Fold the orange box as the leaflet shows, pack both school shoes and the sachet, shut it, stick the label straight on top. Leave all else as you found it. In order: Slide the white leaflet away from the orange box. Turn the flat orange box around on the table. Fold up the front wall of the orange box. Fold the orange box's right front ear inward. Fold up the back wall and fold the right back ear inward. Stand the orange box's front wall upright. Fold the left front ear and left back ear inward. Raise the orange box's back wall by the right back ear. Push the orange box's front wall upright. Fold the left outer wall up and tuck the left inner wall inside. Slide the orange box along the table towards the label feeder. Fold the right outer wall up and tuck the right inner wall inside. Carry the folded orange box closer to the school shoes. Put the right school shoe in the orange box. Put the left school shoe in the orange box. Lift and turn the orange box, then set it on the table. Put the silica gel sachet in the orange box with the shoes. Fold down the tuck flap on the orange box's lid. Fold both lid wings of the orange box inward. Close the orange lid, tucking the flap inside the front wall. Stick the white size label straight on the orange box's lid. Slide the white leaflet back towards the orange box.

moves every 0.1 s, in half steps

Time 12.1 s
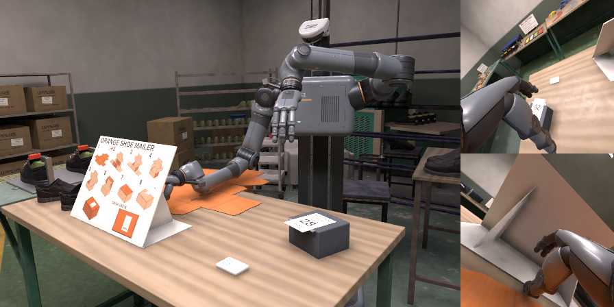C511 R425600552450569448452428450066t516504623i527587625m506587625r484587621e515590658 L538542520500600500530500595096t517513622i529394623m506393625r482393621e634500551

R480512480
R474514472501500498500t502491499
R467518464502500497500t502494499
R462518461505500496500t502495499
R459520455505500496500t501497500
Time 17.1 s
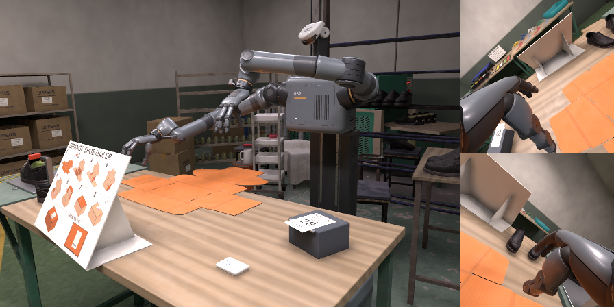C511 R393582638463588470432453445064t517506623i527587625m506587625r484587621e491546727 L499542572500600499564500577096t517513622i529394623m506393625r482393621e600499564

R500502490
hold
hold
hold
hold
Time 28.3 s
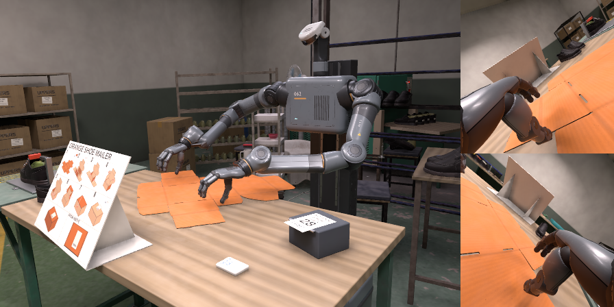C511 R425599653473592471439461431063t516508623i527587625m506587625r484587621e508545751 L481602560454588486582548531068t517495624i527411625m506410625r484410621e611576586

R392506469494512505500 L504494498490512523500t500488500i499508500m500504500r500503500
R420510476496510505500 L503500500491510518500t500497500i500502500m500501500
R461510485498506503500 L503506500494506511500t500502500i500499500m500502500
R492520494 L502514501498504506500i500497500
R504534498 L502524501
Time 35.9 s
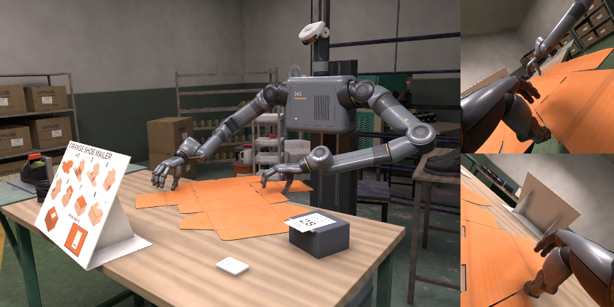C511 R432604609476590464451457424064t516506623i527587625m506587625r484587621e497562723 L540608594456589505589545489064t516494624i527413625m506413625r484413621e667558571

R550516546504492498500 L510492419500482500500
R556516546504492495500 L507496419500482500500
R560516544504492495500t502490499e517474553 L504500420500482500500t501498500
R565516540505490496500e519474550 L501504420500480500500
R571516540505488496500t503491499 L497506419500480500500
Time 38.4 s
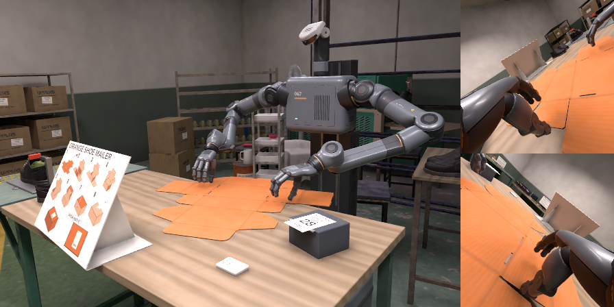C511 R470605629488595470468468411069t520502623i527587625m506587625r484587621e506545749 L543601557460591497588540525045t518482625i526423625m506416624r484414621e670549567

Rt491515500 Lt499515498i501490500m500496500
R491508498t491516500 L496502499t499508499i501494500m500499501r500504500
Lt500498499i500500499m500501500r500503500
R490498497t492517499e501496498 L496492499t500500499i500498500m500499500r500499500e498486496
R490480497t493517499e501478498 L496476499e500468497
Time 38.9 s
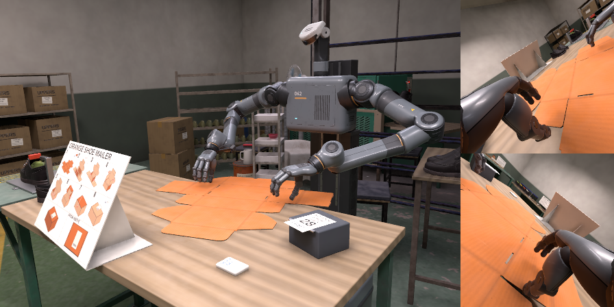C511 R470605630488595470467468411067t514504623i527587625m506587625r484587621e506545749 L543600557460591497588540524059t517491624i527416625m506415625r484415621e671548567

R494460495t496517499e501464498 L496458499t500502500e498456499
R501452498t504498501e502456501 L500450500e501452498
R504448501t506490501e499452502 L503448502e501452498
R502454501t506489501e500456500 L502454501e501456498
R500462500t503493500e500462500 L500462500e500460500
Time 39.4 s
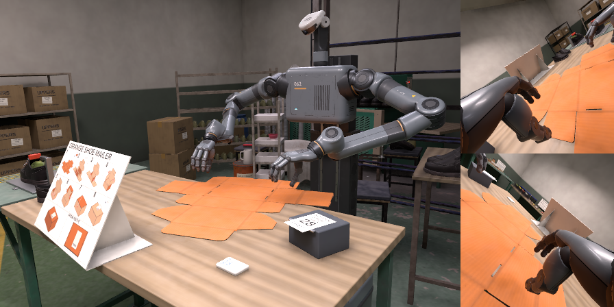C511 R469592629487594469469466411061t516510624i527587625m506587625r484587621e505533749 L543587557460591497588540524064t517493624i527413625m506413625r484413621e671535567

R500472500e503470500 L498474499e500468503
R500486500e504482498 L500486500e499482504
Re501494498
R500500500
hold
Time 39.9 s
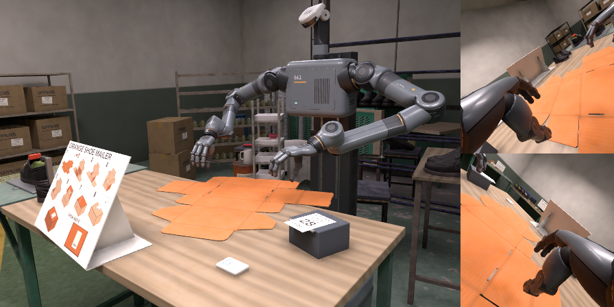C511 R469588629487594469469466411064t517507624i527587625m506587625r484587621e506528749 L543584557460591497588540524064t517493624i527413625m506413625r484413621e670531567

hold
R467504451497502500500 L520512566497510498500
R435510404496506502500 L539526632496518495500
R426510389496508502500 L544534648498522493500
R433514400494508501500 L542532639498522493500
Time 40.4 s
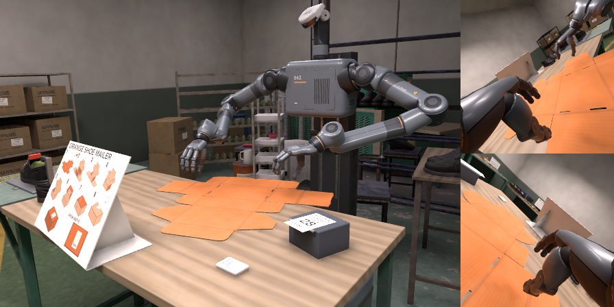C511 R458590614485593467466464413064t517507624i527587625m506587625r484587621e499537734 L549588578462593499592537514064t517493624i527413625m506413625r484413621e676535573

R442516412494510501500 L537532625496522495500
R451518424494510501500 L532532609496522495500
R459520435495508504500 L525532588498524493500e494506501
R467522451495508504500 L518534568498522493500e489498489
R479524468494510501500 L512534543498520493500e483498486
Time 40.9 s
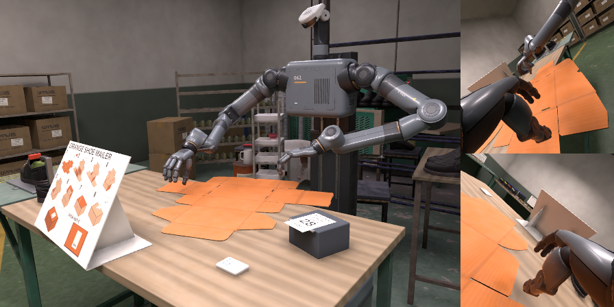C511 R444595594481591464459459418064t517507624i527587625m506587625r484587621e497548713 L557597606468595503594532493064t517493624i527413625m506413625r484413621e677539576

R489526484496508502500 L507534523498518493500
R496532495 L501538511498512496500
R500536500499502502500 L499540504
R502530501 L500532500
R504520501500500500500 L497520498
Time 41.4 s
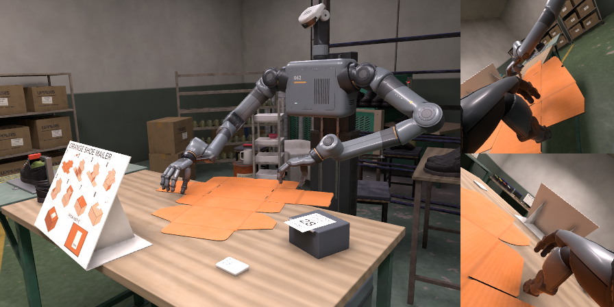C511 R443603592479590463456457421064t517507624i527587625m506587625r484587621e502555708 L558607609471596504594529485064t517493624i527413625m506413625r484413621e675542576

R514510505500498500500 L486510495502498501500
R523506510501496498500 L479504488500496500500
R522504507501496498500 L483500479500492500500
R518504499t501497500 L495500468500490500500
R516502495500498500500t503495500 L505500458500488500500
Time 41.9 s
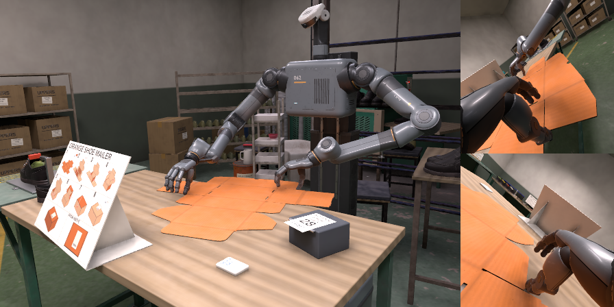C511 R447604593480591463458458419060t514510623i527587625m506587625r484587621e503556710 L555609605471596503595529489068t517498623i527413625m506413625r484413621e673544577

R518502494500496500500t504494500 L512498451500488500500t499495500
R516502492t505493500 L515498448500488500500t499493500
R515502494500498497500t505494500 L512500449500488500500t499493500
R516504495500498497500t506494500 L511500450500488500500t500493500
R516504495501498498500 L508500451499488502500t500493500
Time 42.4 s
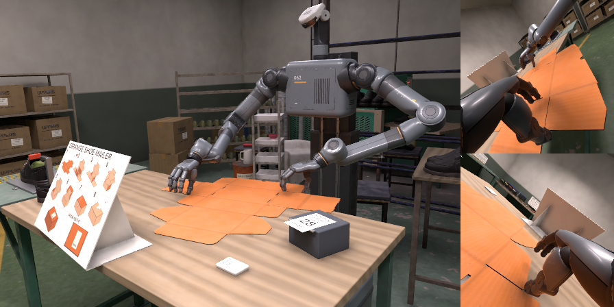C511 R450604592481591462460458418063t515508623i527587625m506587625r484587621e503556710 L558609593471596500596529499066t516496623i527413625m506413625r484413621e678541578

R518504494501498498500t506495501 L507500452499488502500
R518504494 L509500456500488500500t500493501
Rt506496500 L505500471
R507506498498500499500
hold
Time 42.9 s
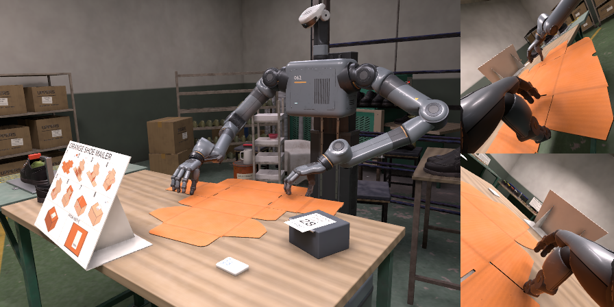C511 R453604591482591463462459417065t516506624i527587625m506587625r484587621e503556710 L560609582471596498596529507064t516493624i527413625m506413625r484413621e680539579

Lt501495500
Rt506497500
Le506516518
Lt502495500e511530534
Le512536543
L498498499499498502500e512538547
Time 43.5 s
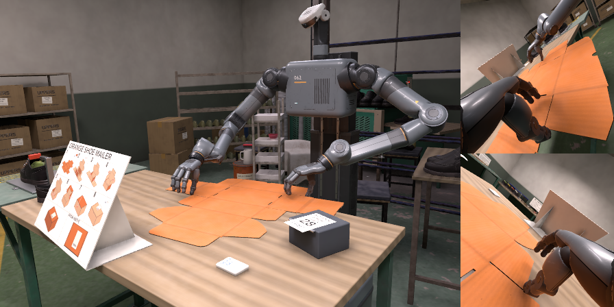C511 R453604591482591463462459417065t516506623i527587625m506587625r484587621e503556710 L560609583471596498596529507064t516494624i527413625m506413625r484413621e682544584

Rt506498500 Lt502494500e509540553
Le506542558
Le502544562
L498498499e497546569
Le493548578
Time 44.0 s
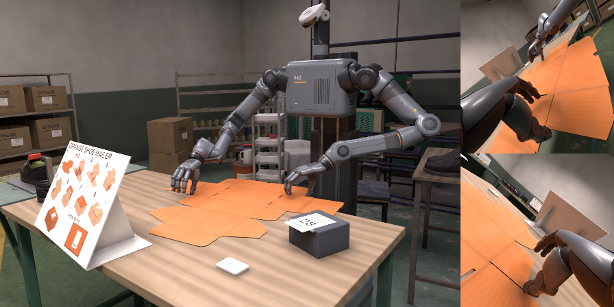C511 R453604591482591463462459417065t517506623i527587625m506587625r484587621e503556710 L560609582471596497595529507064t517493624i527413625m506413625r484413621e683555599

Rt506498501 L498500499e485550585
Le478548587
Lt500495500e479532562
Rt506498500
L498500499
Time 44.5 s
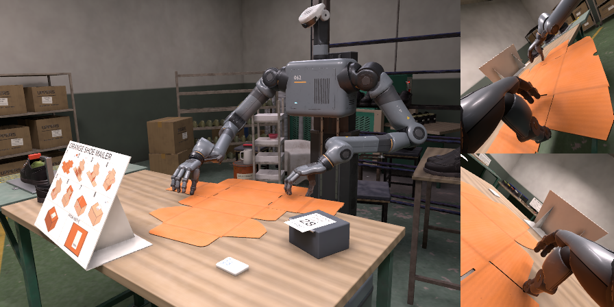C511 R453604591482591463462459417064t517506624i527587625m506587625r484587621e503556710 L560609583471596497595529507063t517493623i527413625m506413625r484413621e680564616

hold
hold
hold
hold
Rt505498500e522522494
Re537536491 Lt501496500
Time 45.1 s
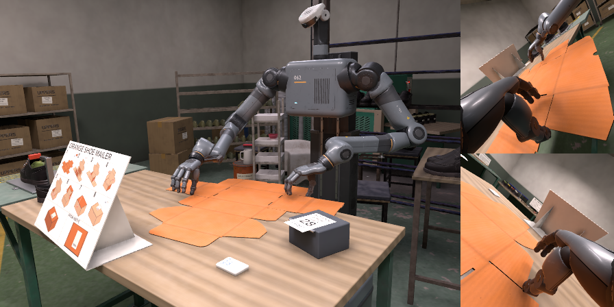C511 R453604591482591463462459417064t518506624i527587625m506587625r484587621e504557710 L560609582471596497595529507063t517493623i527413625m506413625r484413621e680564616

Re547542486
Re550542481
Re551540476
R506506499t504499500e555538472
Re553534471
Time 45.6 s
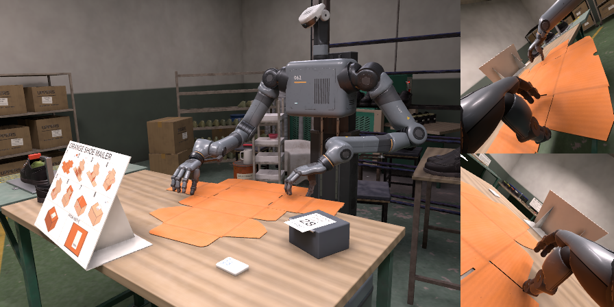C511 R453604591482591462462458417064t518507624i527587625m506587625r484587621e516566705 L560609582471596497595529507064t516494623i527413625m506413625r484413621e680564616

Re534522479 Lt502495501
R504506498500500497500
R504506498t504498500
hold
hold
R495502496498502499500t501499500i500497500m500495500r500495500 L509492502t501502500i501494500m500494500r499494500
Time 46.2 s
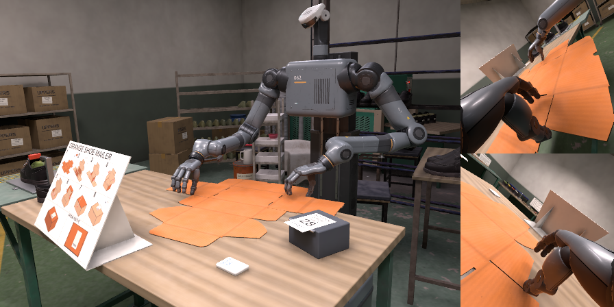C511 R453604591482591463462459417063t517507624i527587625m506587625r484587621e519569703 L560609582471596497595529507064t517494624i527413625m506413625r484413621e680564616

R488492496498504499500t500499500i499491500m500489500r501490500 L518482504t501509500i501489500m500488500r499489500
R487464497i499490500m500489500r501489500 L513458503t501516499i502484499m500484500r499487500
R494442501i500495500m500495500r500495500 L504442501501502498500t500517498i501487499m500486500r499488500
R509454512496494502500t499501500r500497500 L491458498499510494500t499511498
R525482530490488503500t500509500i500496499m500498499 L476484494497518490500r499494500
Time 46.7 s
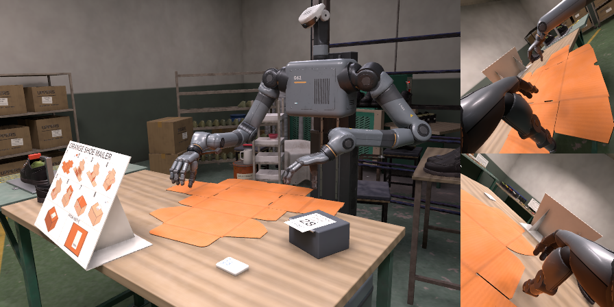C511 R452595591482590461462457418055t517506624i526578625m506577625r485577621e517567704 L562599583472596498596528504096t518512622i529395624m506394625r482396621e682561612

R549498554489484501500t499502500i500497500m500498500 L456498491499522489500i500499500
R572500574490484503500t500506500i500498500 L439500488499524489500
R593500592489484504500t500505500 L424500484499524489500e415510424
R607500606489484501500 L415500482499524489500
R620500613489482501500t500505500 L409502480496524489500
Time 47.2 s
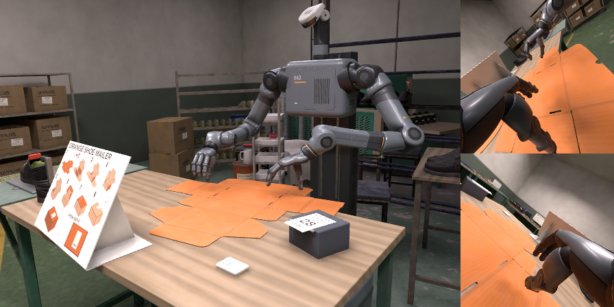C511 R473595612486586450476448418044t517515624i526575625m506575625r485575621e527562734 L545599579483599501597517483096t517513622i529394624m506394625r482393621e663563591

R622500613489482501500t500509499i500495499m500497499 L406502480496522489500
R623500609489482501500t500502500i500500499m500500499 L408502482497522490500
R619500600490482503500i500501500m500501500 L414502481497524490500
R609500585490482503500 L427504484497524490500
R597502568490482500500t500499500 L439504488497522490500
